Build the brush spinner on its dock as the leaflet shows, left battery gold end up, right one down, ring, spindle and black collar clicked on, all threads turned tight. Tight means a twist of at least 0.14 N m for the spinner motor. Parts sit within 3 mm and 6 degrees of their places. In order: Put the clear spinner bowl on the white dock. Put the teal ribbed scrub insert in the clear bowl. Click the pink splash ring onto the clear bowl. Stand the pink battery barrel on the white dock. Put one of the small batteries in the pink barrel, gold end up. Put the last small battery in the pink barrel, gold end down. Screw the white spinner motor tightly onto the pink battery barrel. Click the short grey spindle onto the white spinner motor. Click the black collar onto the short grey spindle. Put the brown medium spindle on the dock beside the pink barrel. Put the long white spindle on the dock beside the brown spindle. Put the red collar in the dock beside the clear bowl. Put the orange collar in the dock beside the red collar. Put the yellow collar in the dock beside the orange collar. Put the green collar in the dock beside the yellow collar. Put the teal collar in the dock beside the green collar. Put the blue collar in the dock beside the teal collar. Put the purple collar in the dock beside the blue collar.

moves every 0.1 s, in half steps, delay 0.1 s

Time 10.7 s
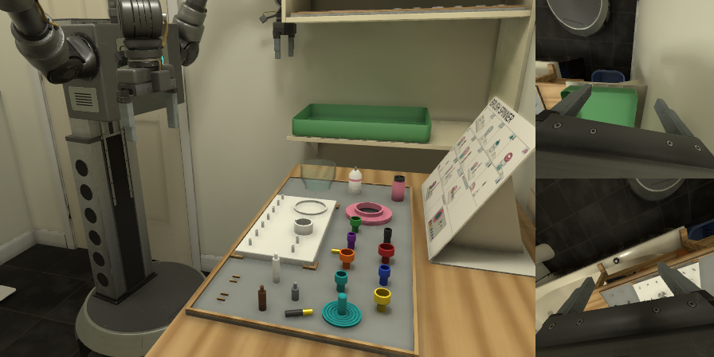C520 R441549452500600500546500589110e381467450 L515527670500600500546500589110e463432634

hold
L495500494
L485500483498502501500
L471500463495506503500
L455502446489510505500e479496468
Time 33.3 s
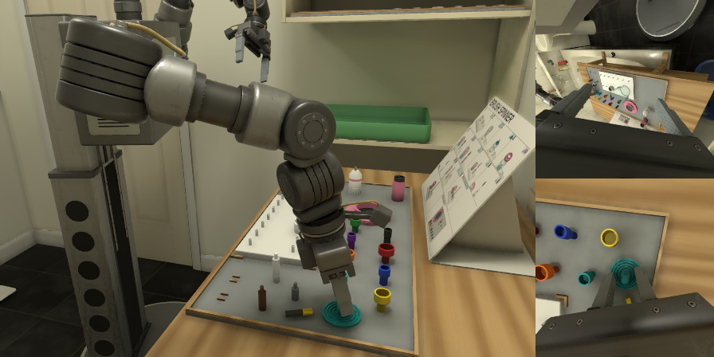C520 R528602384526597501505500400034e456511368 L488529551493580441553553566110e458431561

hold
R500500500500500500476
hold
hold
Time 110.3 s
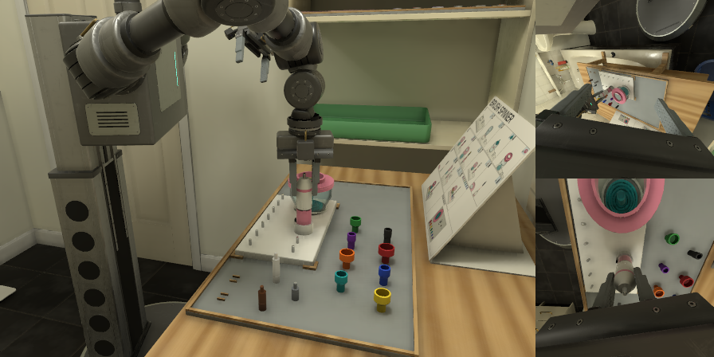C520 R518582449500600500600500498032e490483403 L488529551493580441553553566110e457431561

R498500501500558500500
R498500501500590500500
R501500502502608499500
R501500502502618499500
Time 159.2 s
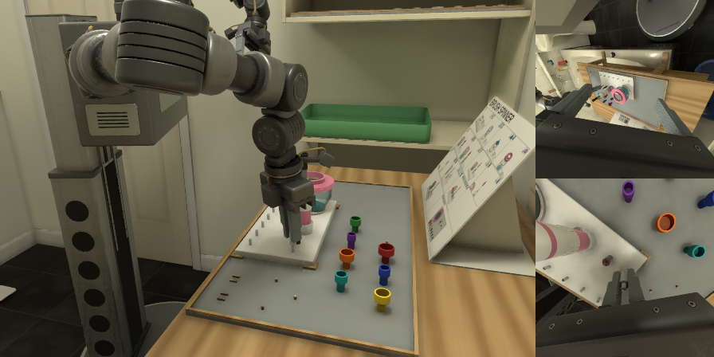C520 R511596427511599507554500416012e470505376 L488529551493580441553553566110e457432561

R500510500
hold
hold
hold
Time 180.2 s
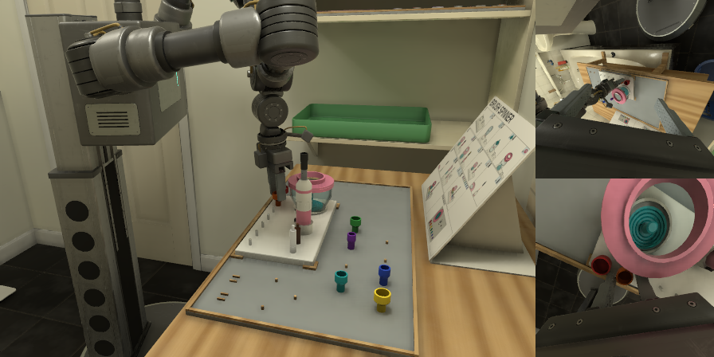C520 R504595484508600503539500408034e507498428 L488529551493580441553553566110e457431561

R494428461
R489440434500500500512e456448426
R485462402e443468394
R480484380e429492377
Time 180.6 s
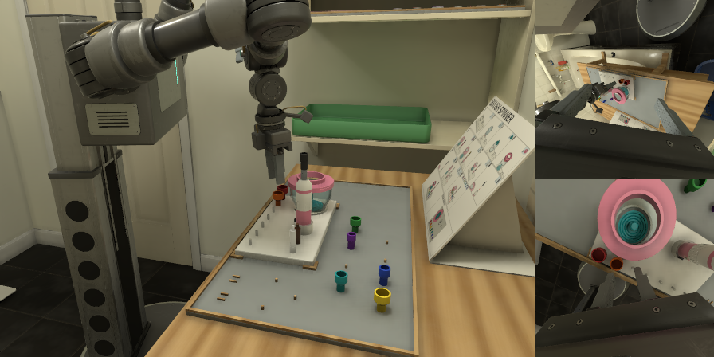C520 R503583475508600503539500408041e499488415 L488529551493580441553554566110e458431561

R479496368e417512365
R480500367e404520367
R485502367e394522376
R493502369
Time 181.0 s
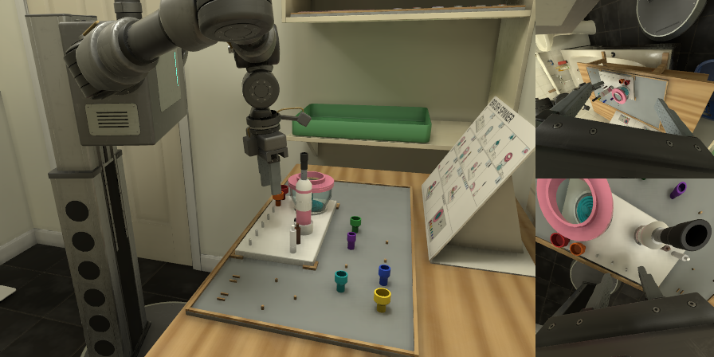C520 R499582450508600504539500408046e481491389 L488529551493580441553553566110e457431561

R509504370
R528508372
R549512384
R570516394
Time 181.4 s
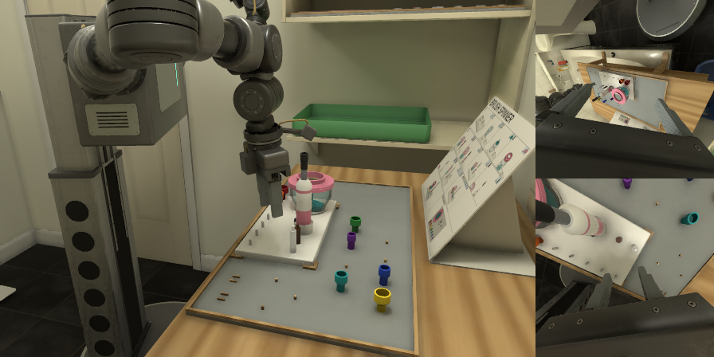C520 R502583424508600504539500408046e463498373 L487529551493580441553553566110e457432561

R589516404e498510496
R600518410e524502513
R606518416e539502521
R606520420e553506530
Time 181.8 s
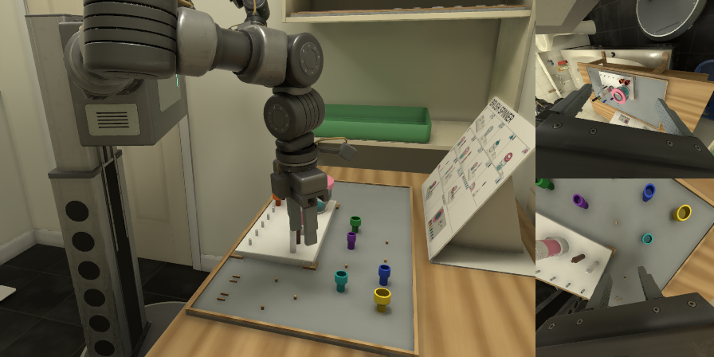C520 R519586405507600504539501408046e465500374 L488529551493580441553553566110e457431561

R604520426e561508537
R599520430e567506545
R581522446
R560526463
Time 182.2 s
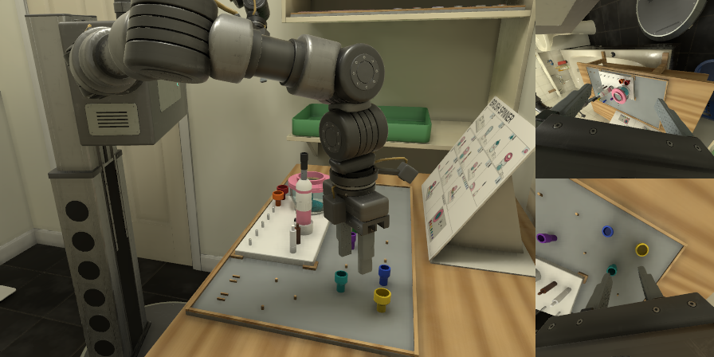C520 R538590391507600504539501408046e476502382 L488529551493580441553553566110e457431561

R533530481
R515530495
R504522500
R503514501
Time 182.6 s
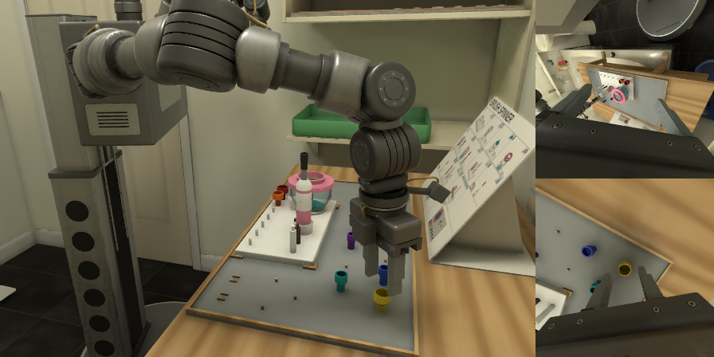C520 R544596387508600503539500408046e481505385 L488529551493580441553553566110e457431561

hold
hold
hold
hold
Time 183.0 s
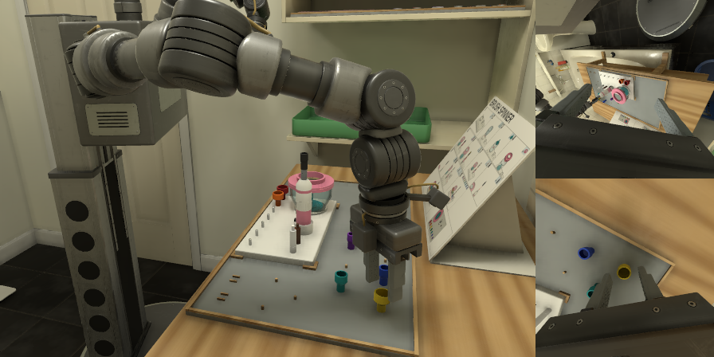C520 R544597387508600503539500408046e481505385 L488529551493580441553553566110e457431561

hold
R499514503
R499526503
R501532502
R503524501
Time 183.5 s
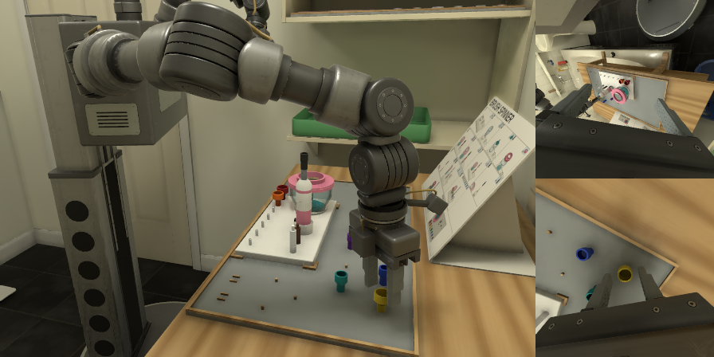C520 R544601387508600503539500408046e481508385 L488529551493580441553553566110e457431561

R500514500
hold
hold
R500500500500500500473
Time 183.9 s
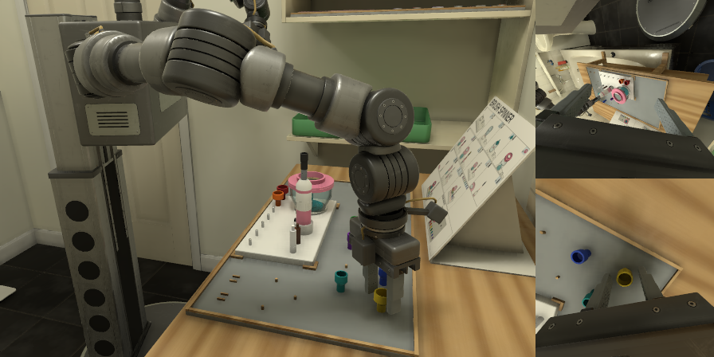C520 R544603387508600503539500408046e482509385 L488529551493580441553553566110e457431561

R500500500
hold
hold
hold
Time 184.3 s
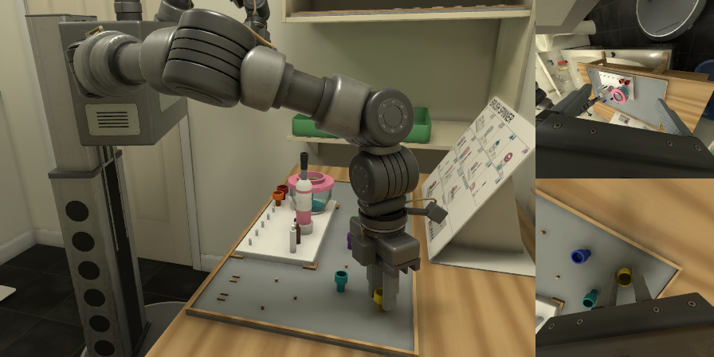C520 R544603387508600503539500408025e482509385 L488529551493580441553553566110e457431561

hold
R500500500500500500493
R500500500500500500504
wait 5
R500488500
R497474504
R485458510
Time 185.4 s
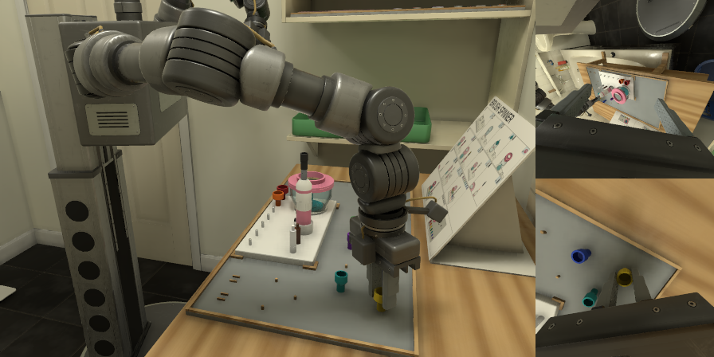C520 R544601387508600503539500408025e481508385 L488529551493580441553553566110e457431561

R468452521
R441454534500498500500
R418464550501496502500
R398472560501494502500
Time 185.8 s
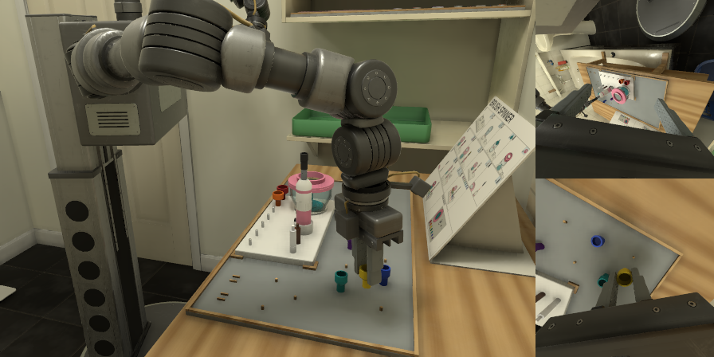C520 R534592393508600503540499408025e472503378 L488529551493580441553553566110e457431561

R390478566501494502500e430490459
R388482571501494502500e438492466
R394482578501494502500e452494475
R402484587501492502500e473494487
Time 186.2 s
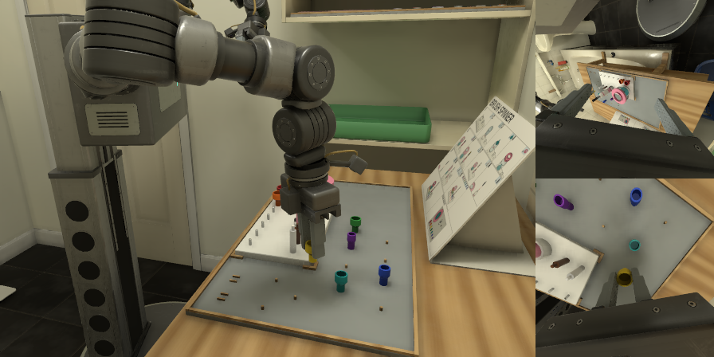C520 R513588407508600503544499410025e460501371 L488529551493580441553553566110e457431561

R414486597501492502500e501490502
R434488609501494502500e534478519
R454490619501494502500
R476494631501494502500
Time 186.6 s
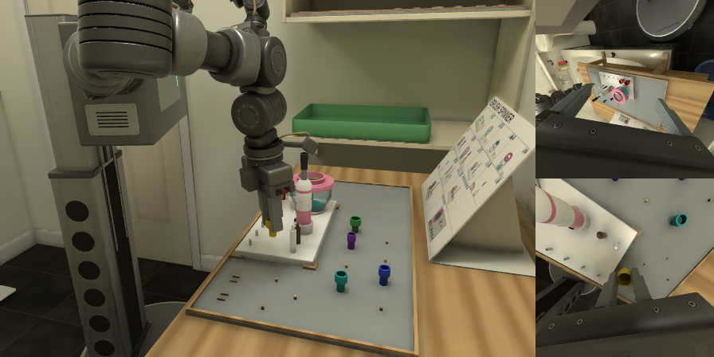C520 R499586427508600504548499412025e465498375 L487529551493580441553553566110e457432561

R493498633501494502500
R505500636501494502500e620472606
R512500632503494501500e609474615
R515500629503494501500
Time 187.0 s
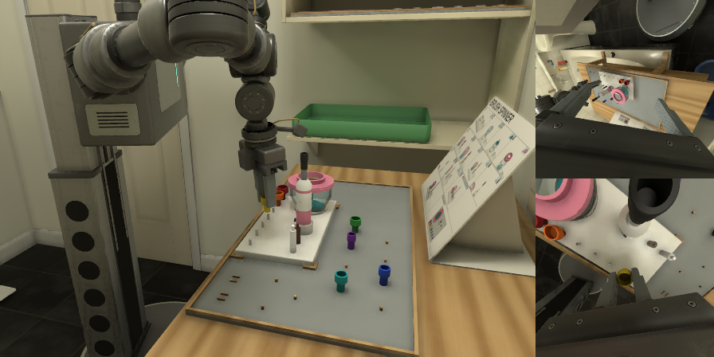C520 R499585453507600504551500414025e487492395 L488529551493580441553553566110e457432561

R514502618502494499500
R510508596
R508514570500498500500
R505520538
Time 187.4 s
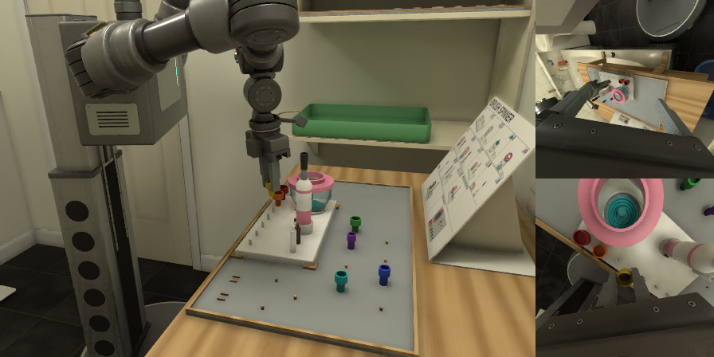C520 R501587472507600504553500415025e500492414 L488529551493580441553553566110e457431561

R504522516500498500500
R501518502
R500514500
hold
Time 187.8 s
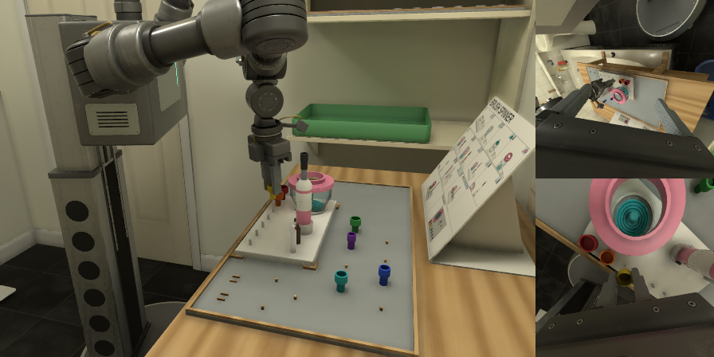C520 R501590474507600505554500416025e503495417 L488529551493580441553553566110e457431561

hold
hold
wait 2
R499508498
R500518500
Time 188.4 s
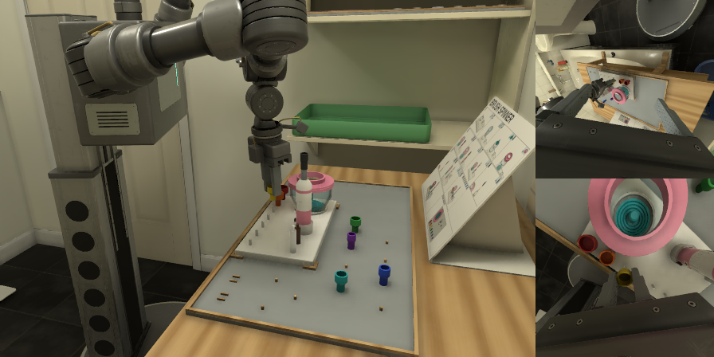C520 R501591474507600504554500416025e503496417 L488529551493580441553553566110e457431561

R500522500
R500520500
R500516500
R498514501
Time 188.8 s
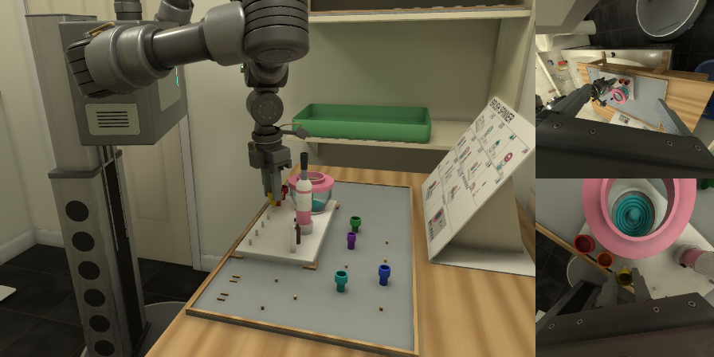C520 R501595474507600504554500416025e504499417 L488529551493580441553553566110e457431561

R498510501
Re501498502
hold
hold
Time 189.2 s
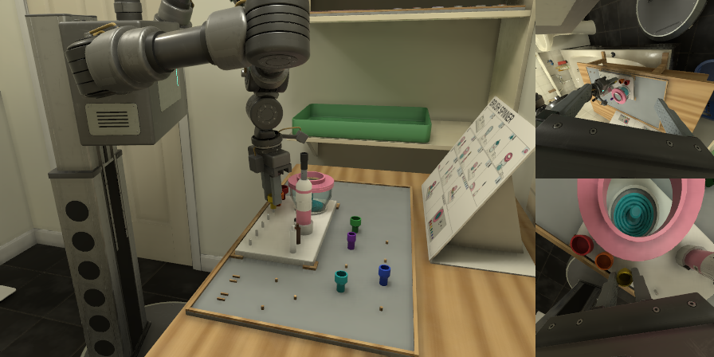C520 R501597474508600505554500416025e504500418 L488529551493580441553553566110e457431561

hold
R499504498
R499510498
R499512498
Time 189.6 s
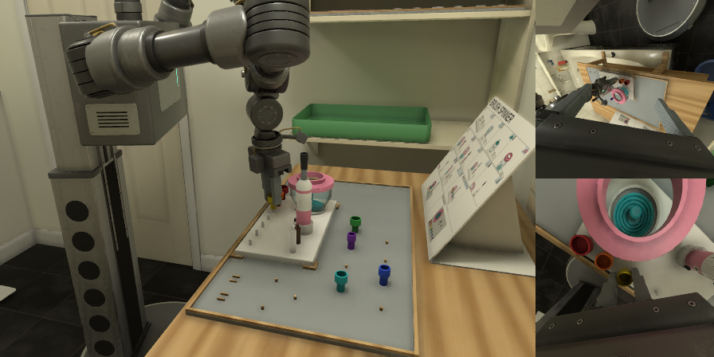C520 R501597474508600505554500416025e504501417 L488529551493580441553553566110e457431561

R497512499
hold
R497504499500500500510
R497502499501500502507
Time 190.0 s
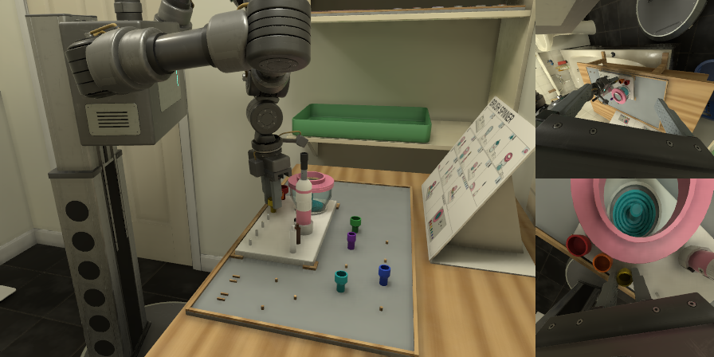C520 R501599474508600505554500416025e504502418 L488529551493580441553553566110e457431561

hold
hold
hold
hold
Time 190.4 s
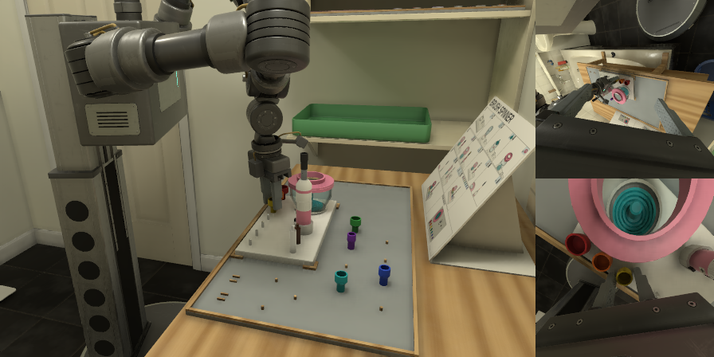C520 R501599474507600505554500416032e504502417 L488529551493580441553553566110e457431561

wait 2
R500488500
R502474499500502500500
R507452496500508500500
R515434495500516500512
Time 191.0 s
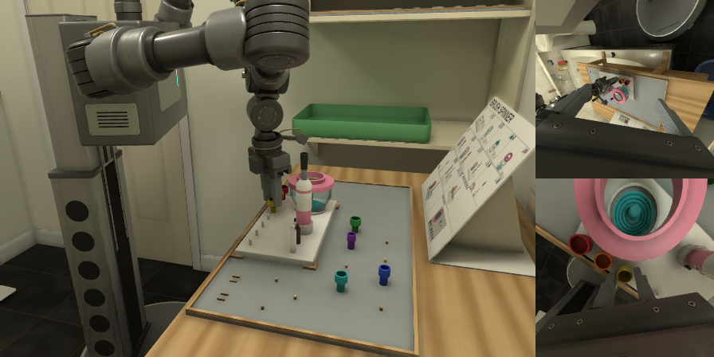C520 R502594474507600505552500415032e503499416 L488529551493580441553553566110e457431561

R533420486500528500500
R551416477498538501500e470430479
R575420467498548501500e470440479
R590432462498554501500e476458483
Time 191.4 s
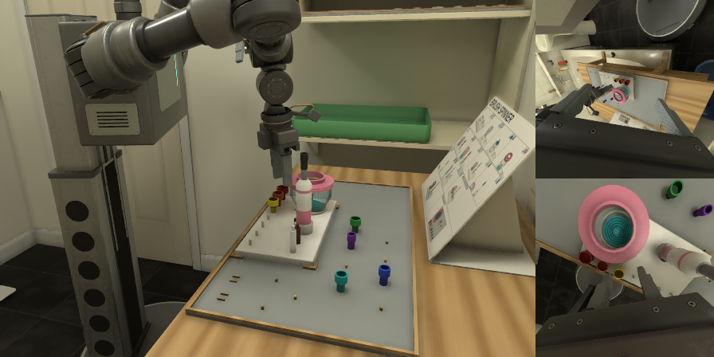C520 R511579470508600503531500405044e498486413 L488529551493580441553553566110e458431561

R603460455501560502500e487486487
R604490453500560500500e500502500
R604526453500560500500
R598552458499556498500
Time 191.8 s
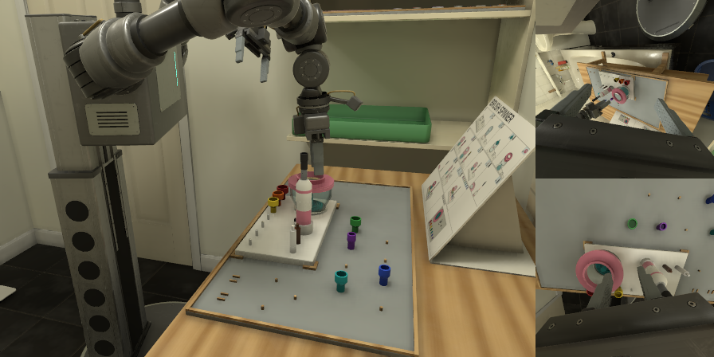C520 R531575461507600500491501400044e497485412 L488529551493580441553553566110e457431561

R584572463499552498500
R570576470496546497500
R547574479498534496500
R528562488499524498500
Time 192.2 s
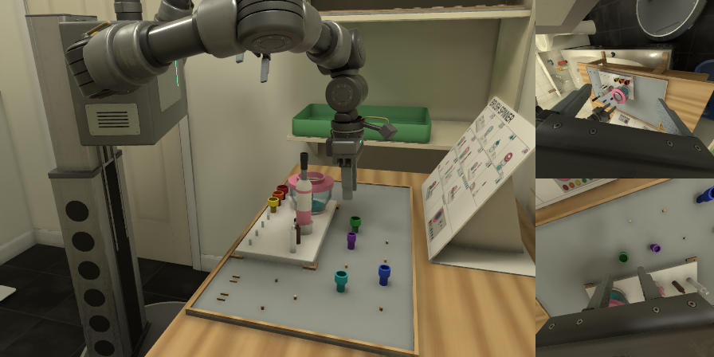C520 R545589455507600497461500408044e502496415 L488529551493580441553553566110e457431561

R511548495499514498500
R502536499499508498500
R499524503
R499514503
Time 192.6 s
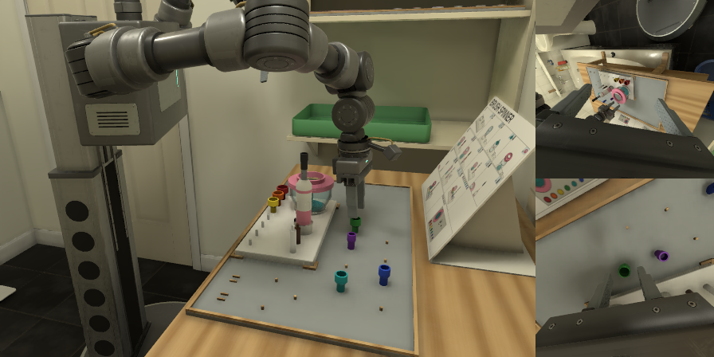C520 R547596454508600496454500411044e504502416 L488529551493580441553553566110e457431561

R500508500
hold
hold
hold
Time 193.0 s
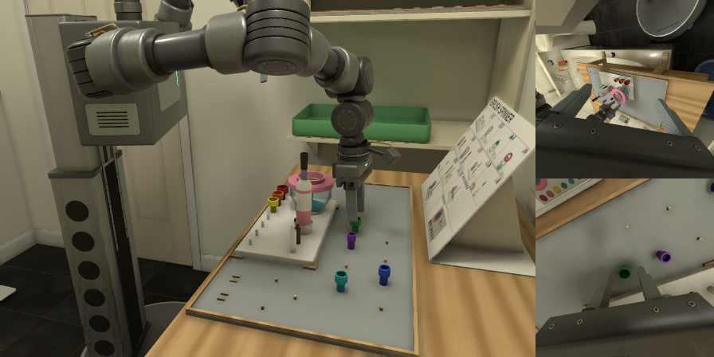C520 R547597454508600496454500411044e504503416 L488529551493580441553553566110e457431561

hold
R499512503
R501524502
R500530500
R502524499
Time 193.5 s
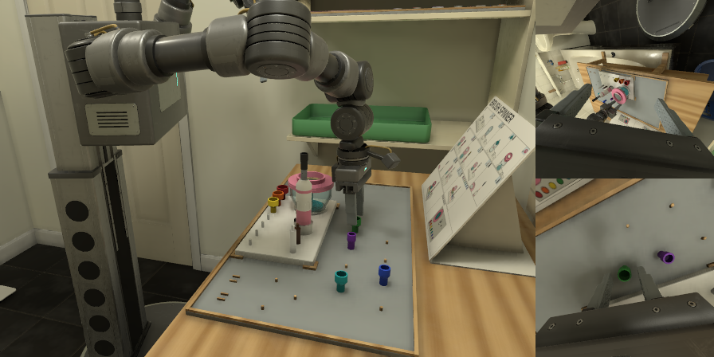C520 R547601454508600496454500411044e504505417 L488529551493580441553553566110e457431561

R500514500
hold
R498500501
R498500501500500500473
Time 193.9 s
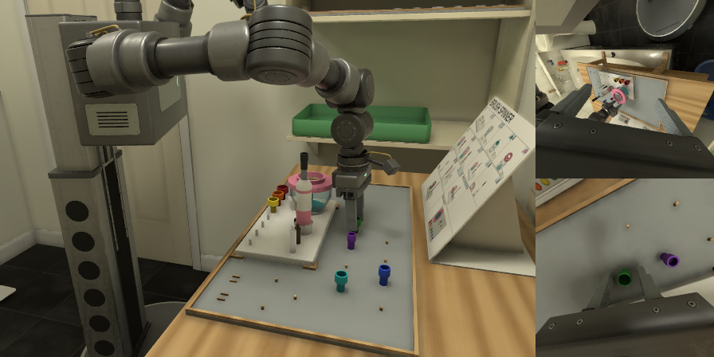C520 R547603454508600496454500411044e504506417 L488529551493580441553553566110e457431561

hold
hold
hold
hold
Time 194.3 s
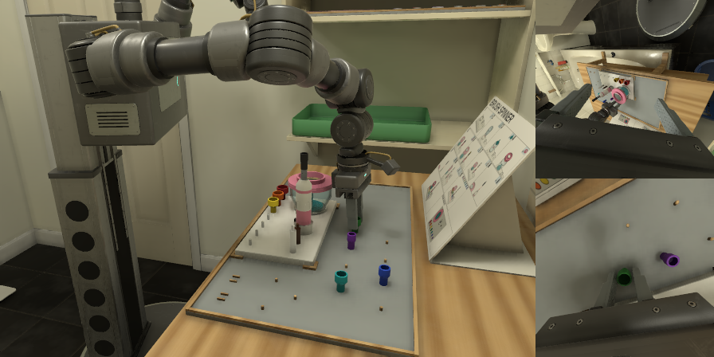C520 R547603454508600496454500411023e504507417 L488529551493580441553553566110e457431561

hold
hold
R500500500500500500493
R500500500500500500504
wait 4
R500486500
R500470500500502500500
R500442500500506500500e493456499
R498420501500512500500
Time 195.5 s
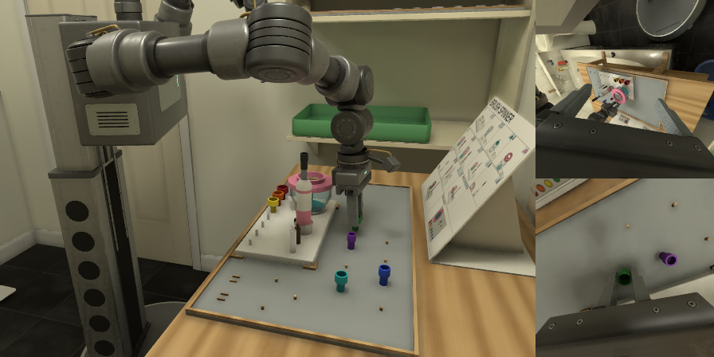C520 R547599454508600496454500411023e504503416 L488529551493580441553553566110e457432561

R494396501500518500500
R482386504501526502500e479418499
R457396508501532502500e473414496
R431416514498536501500e468416494
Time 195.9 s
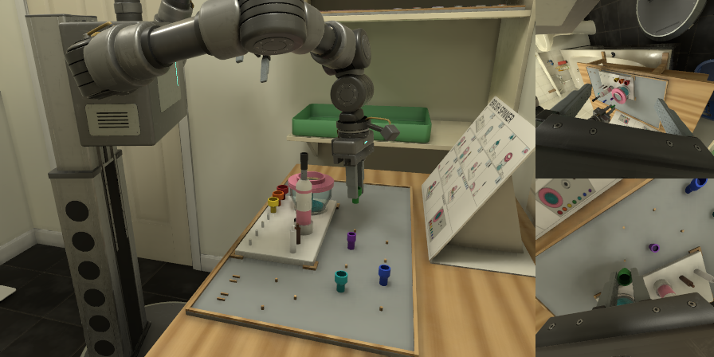C520 R545579455507600496442501419023e500488416 L488529551493580441553553566110e458431561

R401454520498538501500e470444484
R381486526501538502500e478472482
R370518527501538502500e489496483
R375536527501538502500e502510495
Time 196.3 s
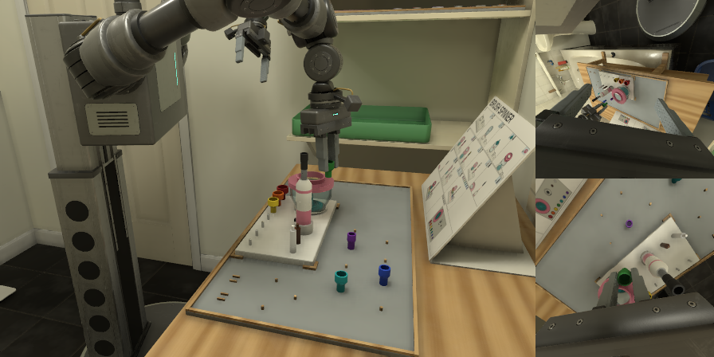C520 R525571459506600493423501436023e495480412 L487529551493580441553553566110e458431561

R383552525501536502500e514526506
R396558525501530502500e523532520
R422558519501524502500
R445556512501518502500
